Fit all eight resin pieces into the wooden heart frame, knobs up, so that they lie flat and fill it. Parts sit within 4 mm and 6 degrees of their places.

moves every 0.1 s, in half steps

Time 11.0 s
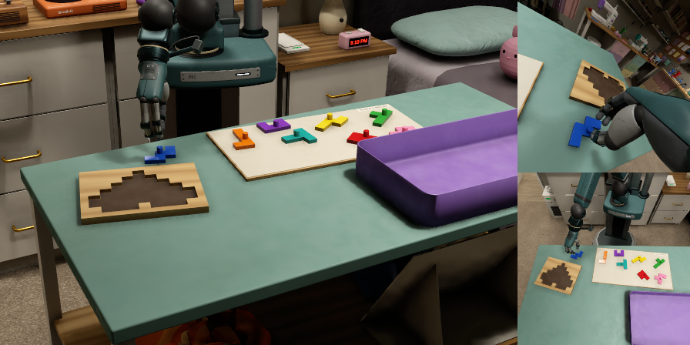C527 R451664619504600501483501402020t515530624i524564625m506564625e459558718

R503506501498486510500
hold
hold
R502516499
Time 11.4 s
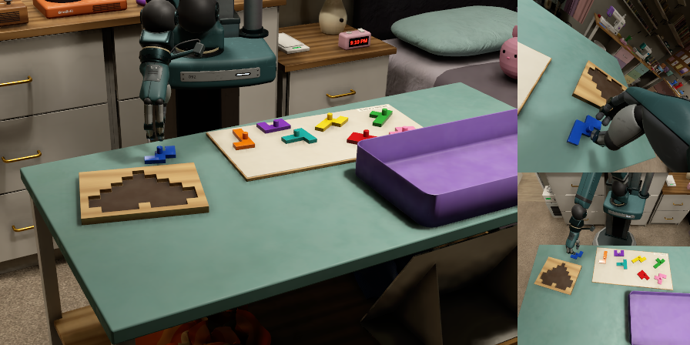C527 R451665619500600500489500401020t515530624i524564625m506564625e459558717

R503532496
R502534495
R503526496t500503500i500497500m500497500
R501518497i499500500m500499499
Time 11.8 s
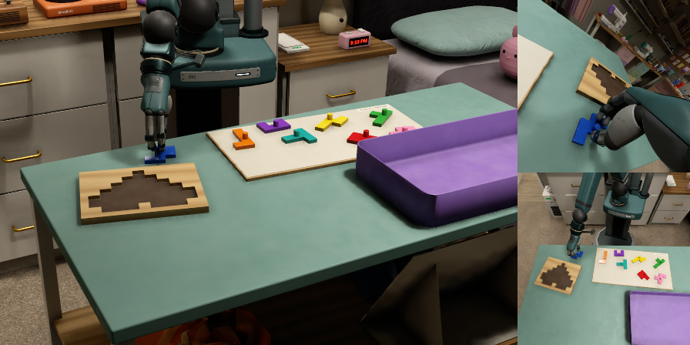C527 R452671618500600500489500401019t515530624i524564625m506564625e458560713

R500514500t500503500i500497500m500496500
Rt500503500i500496500m500496500
Rt500503501i500497501
Rt500503500i500496500m500496500
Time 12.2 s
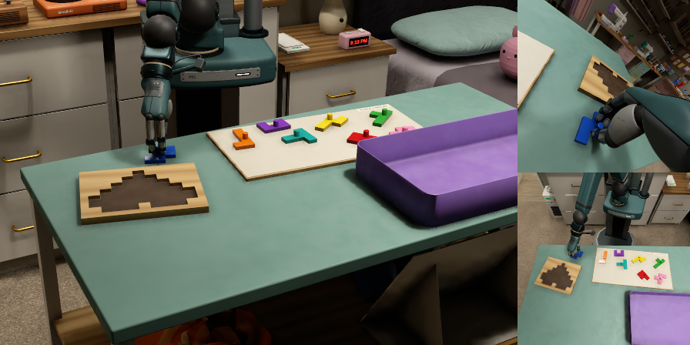C527 R452673618500600500489500401012t515533624i524561625m506560625e458560712

Rt500504500i500495500m500496500
Rt500505500i500494500m500496500
Rt500501500i500495500m500498500
Rt500502500i500499500m500499500
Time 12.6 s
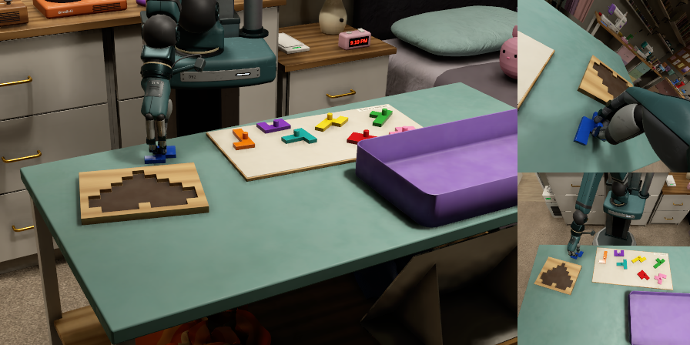C527 R452673618500600500489500401006t515536625i524556626m506557626e458560712

Rt500506498i499498499m500498499
Rt501510496i499498498m500496498
R500498500t501509497i499497498
R500486500t501509497i499495498m500495498
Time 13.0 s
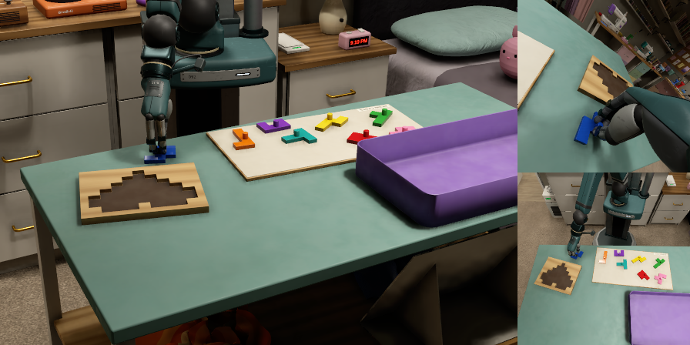C527 R452673618500600500489500401004t516537624i524556625m506556625e458560712

R499468498t500508498
R496450491i499495499
R491442478
R478452450501500502500
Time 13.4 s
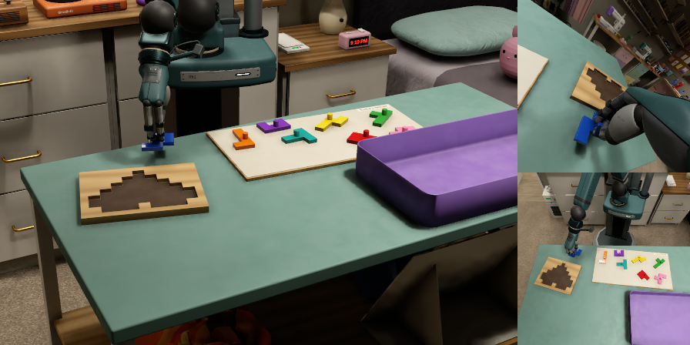C527 R451663616500600500489500401004t516537624i524556625m506556625e459558716

R465472419500498504500
R454490391501498506500
R446498375501498506500
R444502374501498506500
